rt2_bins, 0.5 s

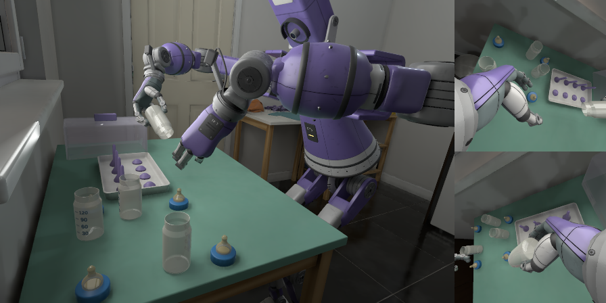R 556 -133 982, -23 80 -55, 74 -22 -64, 44, tips 15 15 124, 23 75 126, 6 74 125, -10 43 56. L 537 141 967, -22 -81 -54, -74 -22 63, 72, tips 15 -3 125, 24 -90 126, 7 -90 125, -10 -40 66. Base. Camera 750 676 1142, -46 -83 -30, -88 47 7

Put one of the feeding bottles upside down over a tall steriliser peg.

0 153 98 121 75 101 164 178 128 128 128 128 128 128 128 128 128 128 128 128 147 159 115 181 101 94 64 128 128 128 128 128 128 128 128 128 128 128 128 128 128 128
